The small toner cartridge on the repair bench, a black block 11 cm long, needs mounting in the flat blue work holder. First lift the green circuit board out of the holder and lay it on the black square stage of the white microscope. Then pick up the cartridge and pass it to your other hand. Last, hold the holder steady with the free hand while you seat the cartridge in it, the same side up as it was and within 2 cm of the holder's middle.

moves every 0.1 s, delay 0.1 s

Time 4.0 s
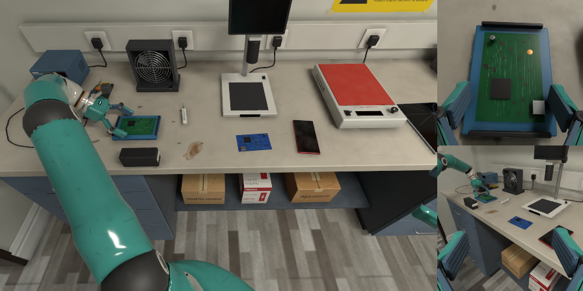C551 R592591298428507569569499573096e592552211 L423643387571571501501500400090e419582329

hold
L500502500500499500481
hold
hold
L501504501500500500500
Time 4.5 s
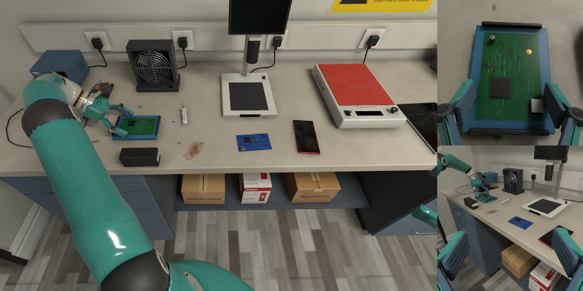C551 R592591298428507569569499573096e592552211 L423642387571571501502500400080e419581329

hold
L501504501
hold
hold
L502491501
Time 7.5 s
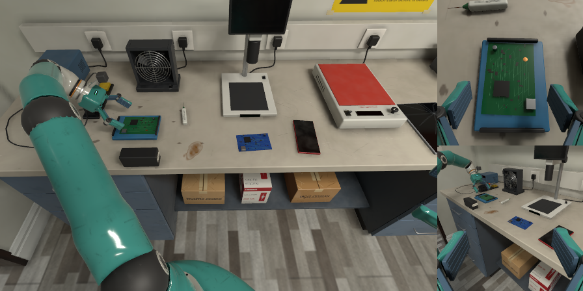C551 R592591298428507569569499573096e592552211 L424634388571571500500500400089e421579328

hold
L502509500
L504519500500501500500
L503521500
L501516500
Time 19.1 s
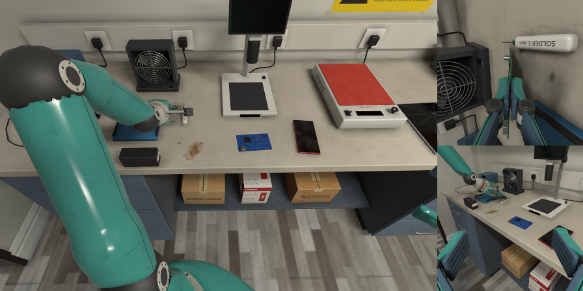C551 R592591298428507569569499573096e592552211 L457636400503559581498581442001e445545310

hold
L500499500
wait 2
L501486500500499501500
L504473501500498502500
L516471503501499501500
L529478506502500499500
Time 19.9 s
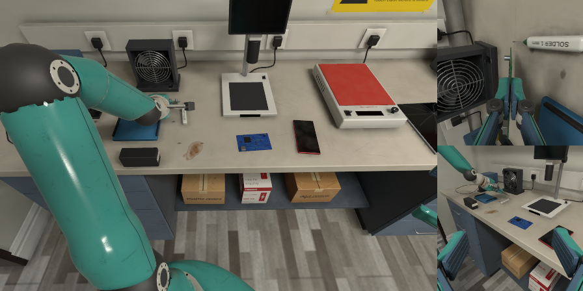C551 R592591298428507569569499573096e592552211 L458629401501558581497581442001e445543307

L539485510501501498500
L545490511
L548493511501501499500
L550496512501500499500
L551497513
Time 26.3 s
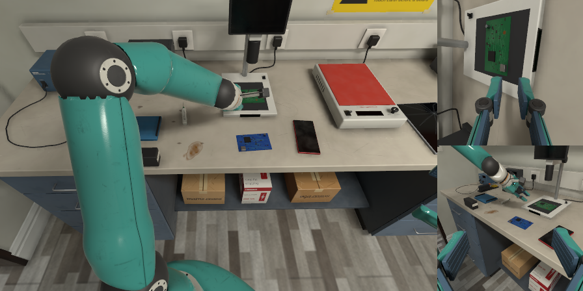C551 R592591298428507569569499573096e592552211 L515625394529569567508568427020e460543311

L481498489496503495500
L482500491497502496500
L482499492497502496500
L477497489496502495500
L466494483494504494500
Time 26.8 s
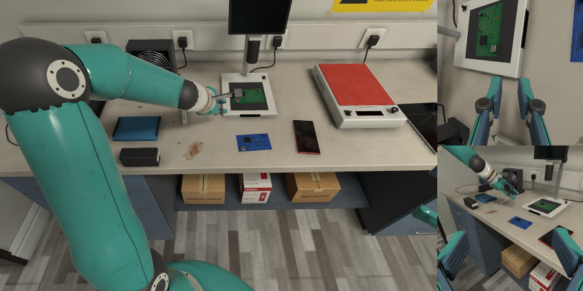C551 R592591298428507569569499573096e592552211 L503624387540569560510562422020e451539303

L457494477491505493500
L454495474489505494500
L455496474489505495540
L455497475488505496540
L454497476488505497540
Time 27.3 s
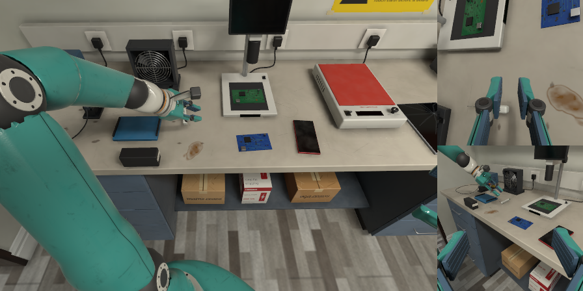C551 R592591298428507569569499573096e592552211 L481621376553572545510547412020e444536292

L453496477488504498540
L453496477487503499540
L454497476487503499500
L454499476487502500500
L455501478487501500500
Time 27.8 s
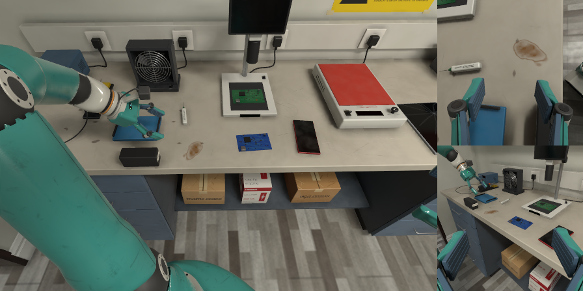C551 R592591298428507569569499573096e592552211 L455619362559577524505526404069e442536291

L458505479487501499500
L464510482489501498500
L472515487491502498500
L484521493492503497500
L493520497495503497500
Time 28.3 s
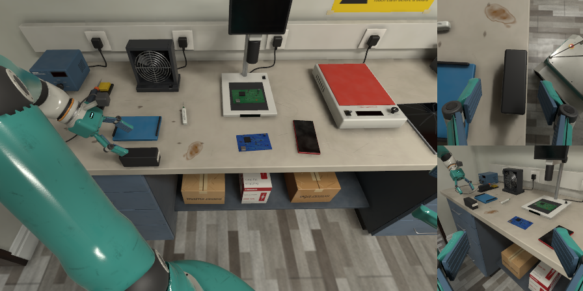C551 R592591298428507569569499573096e592552211 L435623352561579506504505400069e436541298

L498510500
L499501500
hold
hold
hold
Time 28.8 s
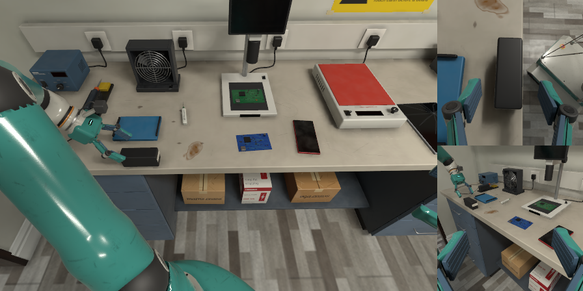C551 R592591298428507569569499573096e592552211 L433629351564577501501500400069e432545302

hold
L500499500
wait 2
L500499500
hold
L500501500500500500493
L503510500
L506521500
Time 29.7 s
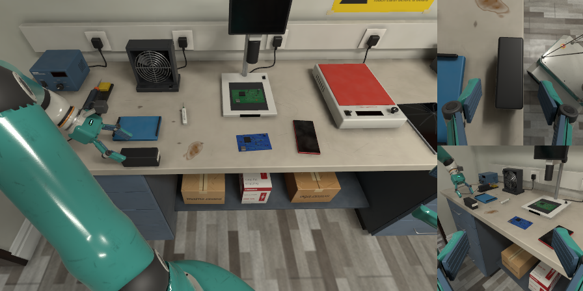C551 R592591298428507569569499573096e592552211 L433629351564577501501500400069e432545302

L504526500
L501523500
L500514500
hold
hold
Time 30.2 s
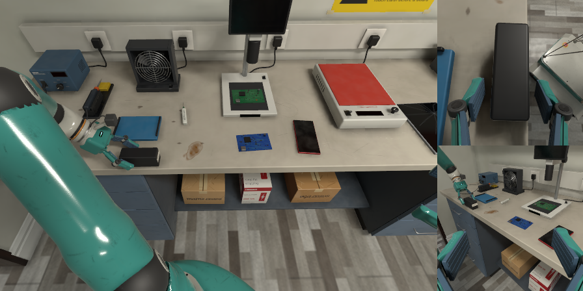C551 R592591298428507569569499573096e592552211 L435641351564577501501500400062e429549306

L500499499500500500464
hold
L499499500
hold
hold
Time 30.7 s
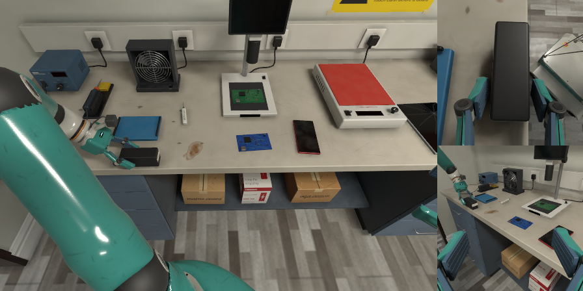C551 R592591298428507569569499573096e592552211 L435641351564577501501500400047e429549306

hold
hold
hold
hold
hold
R492503508500498500500 L501487505
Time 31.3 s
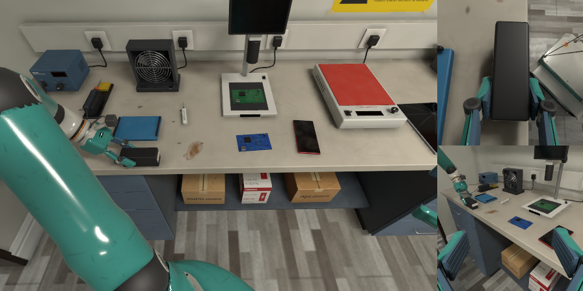C551 R592591298428507569569499573096e592552211 L435641351564577501501500400039e429549306

R484508518499497499500 L503475512
R477513527499496499500 L514472518500502500500
R472516532499494499500 L527475520500504500500
R469518534499494498500 L539483519500506500500
R469518534499494498468 L546491517500507499500
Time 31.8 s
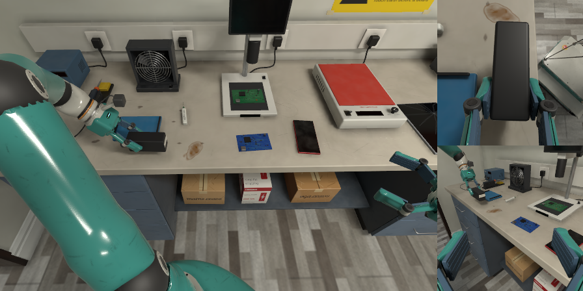C551 R581598311422509562563499578096e592555220 L443630359563578498497500400039e433547306

R469517534498494499500 L549495514500507499500
R470517534498494499500 L550495512500508499500
R470517534499495498500 L551495510500508499500
R469517534499495498500 L551495508500508499500
R469517534499494498500 L551495505501508499500
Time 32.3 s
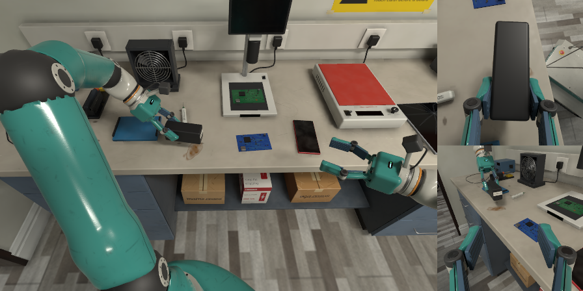C551 R564608330416513553553500585064e589564239 L471627366562578488482499402039e440547310

R469517534499494499500 L552496503501508499500
R470517534500495499500 L552495501500507499500
R472516532500495498500 L552495499500507499500
R476513526499496499500 L551496496500508499500
R482509519499497499500 L548496495500508499500
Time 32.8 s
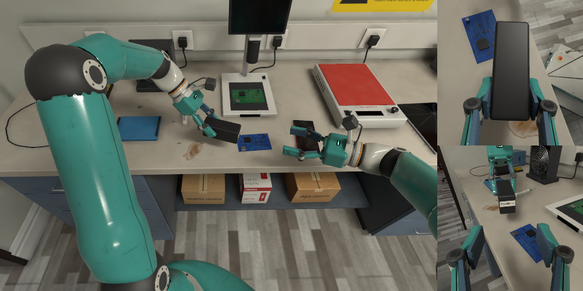C551 R548618348411517542543500590064e580578259 L500626367560578479467500406039e450548316

R491504509 L540496494500506499500
L530496495500504499500
R500498499 L516497496
L504498498500501500500
hold
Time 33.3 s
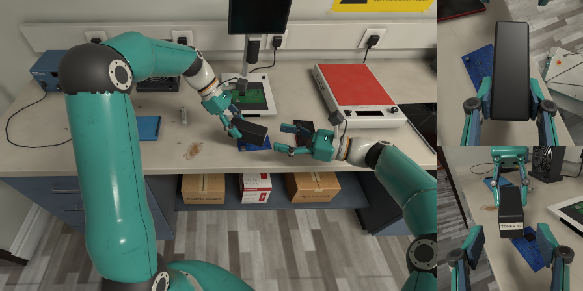C551 R544620352410518540541500591064e577584264 L516625365558577474459500409039e458549319

hold
L499499500500500499500
hold
R500497500
R500497499 L500498499
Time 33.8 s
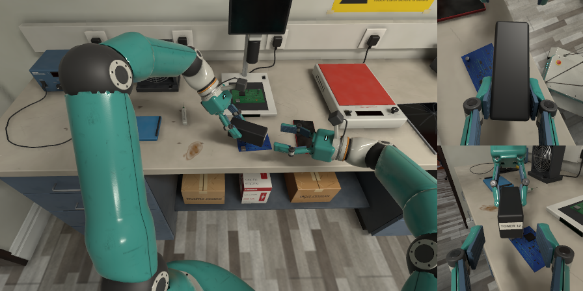C551 R544620352410518540541500591064e577584264 L516625365558577474459500409039e458549320

hold
hold
hold
R490502504
R480506509
R474507511
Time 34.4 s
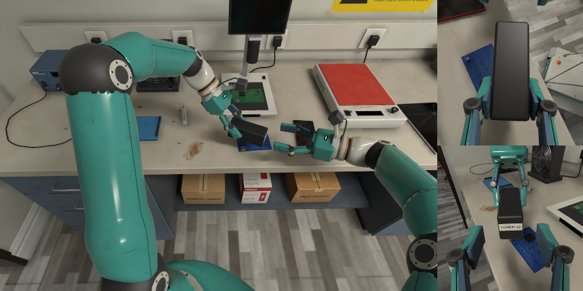C551 R543620353410518541541500591064e576584265 L516625365558577474459500409039e457549320

R474506511
R477504510
R482501508
R489499504
hold
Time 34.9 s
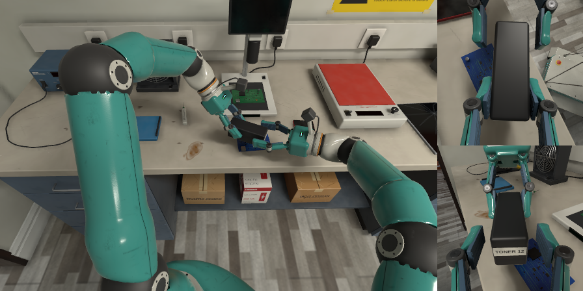C551 R530624359410518540541500591064e569587269 L516625365558577474459500409039e458549319

hold
R500499500500500500462
hold
hold
hold
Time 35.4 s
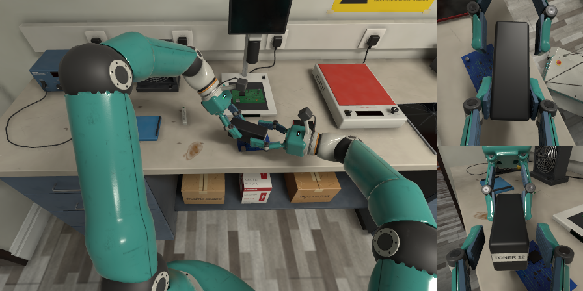C551 R530624359410518540541500591061e569587270 L516625365558577474459500409039e458549319

hold
hold
hold
hold
hold
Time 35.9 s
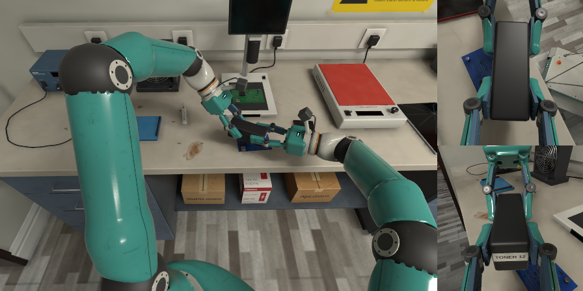C551 R530624359410518540541500591039e569587270 L516625365558577474459500409039e458549319

hold
L499498499500500500525
hold
hold
hold
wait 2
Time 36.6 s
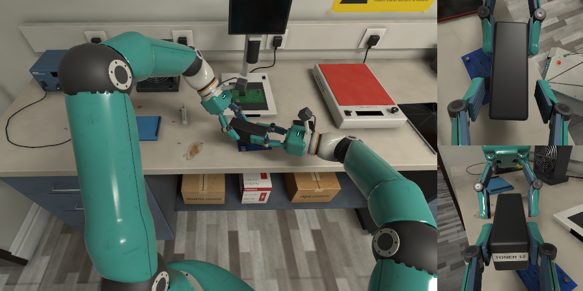C551 R530624359410518540541500591039e569587270 L516624365558577474459500409064e458549319

L493497502
L481492508
L469488512500497500500
L461486512500493500500
L460488509500488500500
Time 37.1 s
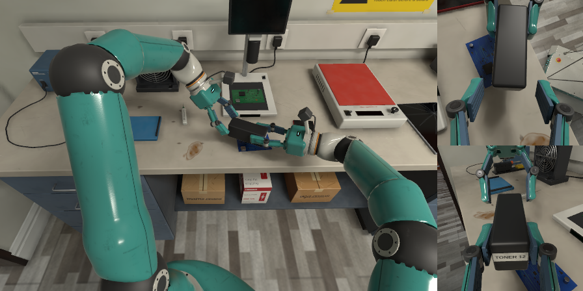C551 R530624359410518540541500591039e569587269 L506621369559577476462500407064e455549319

L464492505500484501500
L468495501500482501500
L470496500500481500500
L471496500500481500500
L471497501500481501500
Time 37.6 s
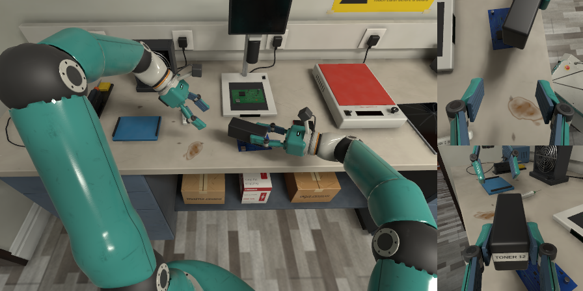C551 R530624359410518540541500591039e569587270 L488618371564577496493500400064e446544309

L470498501500481501500
L470498500500481500500
L470498500499481500500
L470498500499481501500
L470499500500481501500
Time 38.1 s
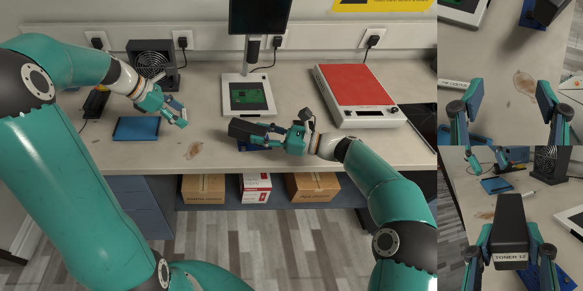C551 R530624359410518540541500591039e569587270 L471618372561577518530499405064e443539299

L470499501500481501500
L470500501500481501466
L470500500500481501500
L470501500500481500500
L470501500500481500500
